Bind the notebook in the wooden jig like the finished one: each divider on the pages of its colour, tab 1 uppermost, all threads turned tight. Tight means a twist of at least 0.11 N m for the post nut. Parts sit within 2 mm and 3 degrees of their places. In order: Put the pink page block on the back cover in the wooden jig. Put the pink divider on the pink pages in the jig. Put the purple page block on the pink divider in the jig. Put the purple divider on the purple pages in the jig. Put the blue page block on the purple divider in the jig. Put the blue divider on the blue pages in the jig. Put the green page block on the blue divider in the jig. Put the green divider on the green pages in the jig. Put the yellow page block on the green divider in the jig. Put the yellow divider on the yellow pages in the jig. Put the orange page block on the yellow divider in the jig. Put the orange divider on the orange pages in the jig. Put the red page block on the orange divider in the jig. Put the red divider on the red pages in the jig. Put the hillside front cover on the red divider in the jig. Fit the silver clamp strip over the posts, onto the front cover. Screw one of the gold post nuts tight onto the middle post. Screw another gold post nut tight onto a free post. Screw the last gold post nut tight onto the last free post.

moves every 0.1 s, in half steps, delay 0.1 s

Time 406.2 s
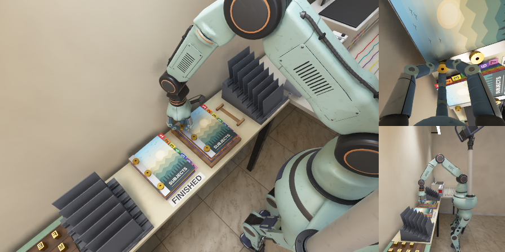C554 R485681378500600500482500402018t500484647i516508647m485509647e532550352

R500498500500554500500
R498500499500552500500i488496495
R498500499499552502500
R500498500499554502500
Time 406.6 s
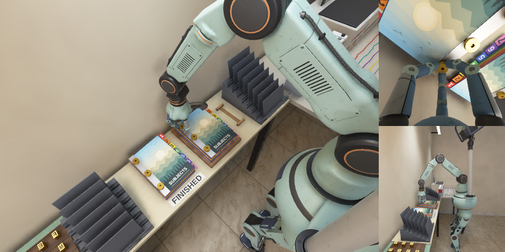C554 R485681378500600500445500416018t500484647i516508647m486509647e532550352

R500498500500554500500t500509495i485497493m509492495
R498500499500554500500t500510495i483497492m509491494
R498500499500554500500i482498492m509489494
R498498499500552500500i482500493
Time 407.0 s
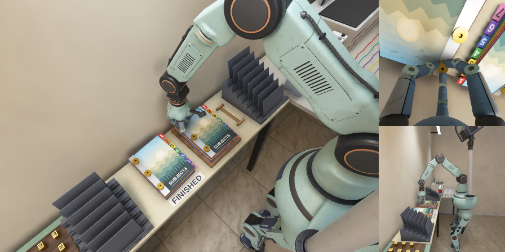C554 R485681378500600500417500445017t500484646i517505646m487511647e532550352

R498498501500538500500i482502493m508487494
R498498501499524502500
R498498501499520502500
R500500500500498500500t501510495i481504493m507486493
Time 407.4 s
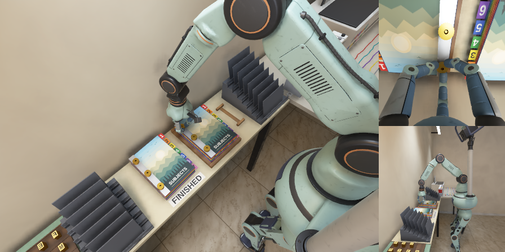C554 R485681377500600500404500471017t500485646i516504646m487511647e532550352

hold
Rt501509495m507484493
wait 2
Rt501507497i487500495m508489495
Rt500503499i495501498m503495498
Rt500499500i501501500m499500500
Rt500497500i502502500m497501500
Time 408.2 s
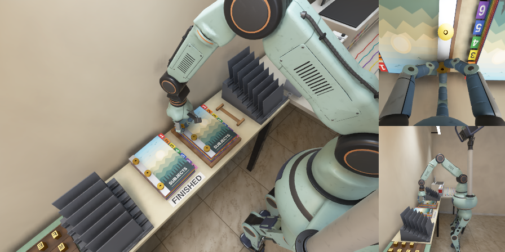C554 R485681377500600500405500470018t500484646i517504646m486511647e532550352

Rt500496500i503503500m495502500
Rt500484500i512511500m486506500
Rt500474500i522518500m477511500
Ri518514500m481509500
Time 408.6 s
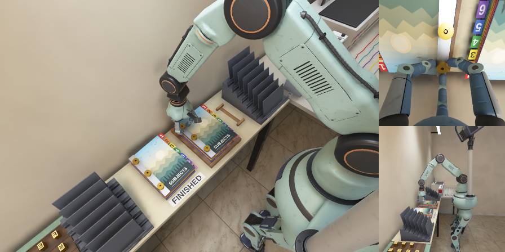C554 R485681377500600500405500470031t500477646i521508646m480514647e532549352

Rt500488500
hold
Ri501501500
R500496500
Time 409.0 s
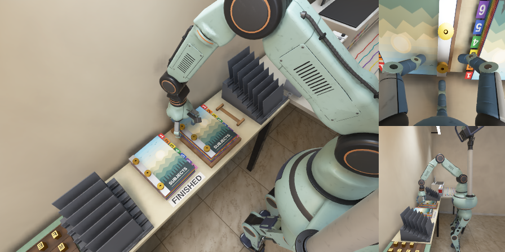C554 R485681377500600500405500470073t500456647i539522647m462523647e532549352

R500490500
R500478500
R500466500
R502450499
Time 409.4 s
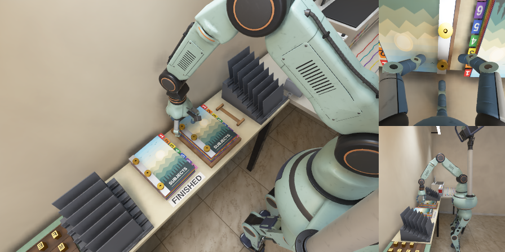C554 R485678378500600500405500470074t500455647i539522647m461523647e533548352

R505436497
R519434492
R535438486
R554450477
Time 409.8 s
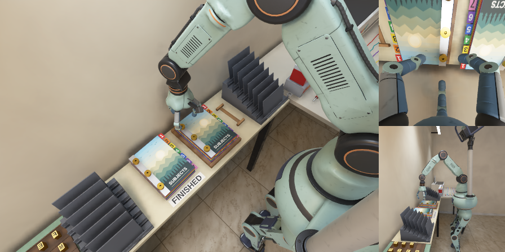C554 R488665376500600500405500470074t500455647i539522647m461523647e539540348

R570462471
R581470466
R586474463
R589476461
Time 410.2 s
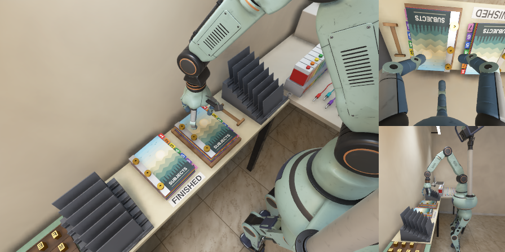C554 R504656370500600500405500470074t500455647i539522647m461523647e552529342

R589478461
R589478461
R588476463
R580478465
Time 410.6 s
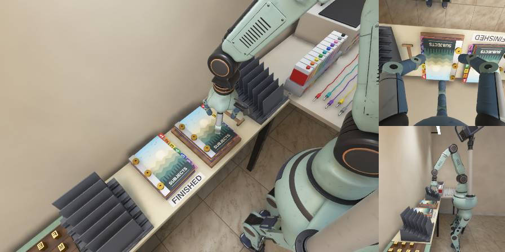C554 R521652362499600500405500470074t500455647i539522647m461523647e566520334

R568482470
R549488480
R532492488
R516496494
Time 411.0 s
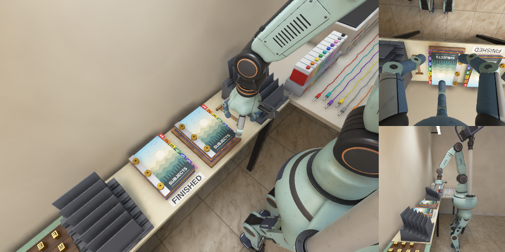C554 R536648356499600500405500470074t500455647i539522647m461523647e579516326

hold
hold
hold
hold
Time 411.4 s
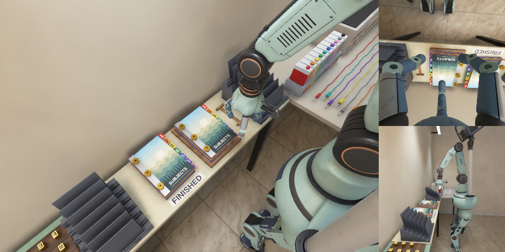C554 R538647355500600500405500470074t500455647i539522647m461523647e581515325

hold
hold
hold
hold
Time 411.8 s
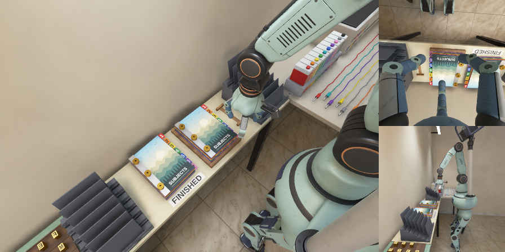C554 R538647355500600500405500470074t500455647i539522647m461523647e581515325

hold
hold
hold
hold
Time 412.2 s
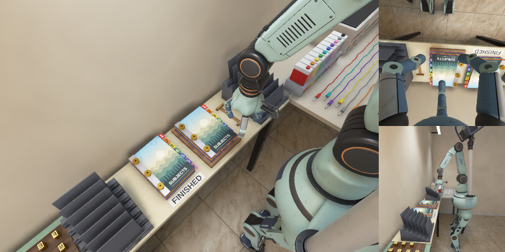C554 R538647355500600500405500470074t500455647i539522647m461523647e581515325

done
